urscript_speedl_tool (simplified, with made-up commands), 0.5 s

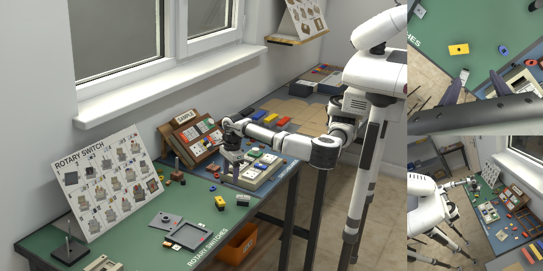R 128 857 1487, 1 100 0, -43 0 90, 63. Base. Camera 971, 1 42 91, 100 -3 0

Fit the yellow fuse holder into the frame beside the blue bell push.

speedl(in_tool([0.103, -0.057, 0.061, 0.00, 0.01, 0.21]), a=5)
rq_move(110)
set_base([0.000, 0.000, 0.000])
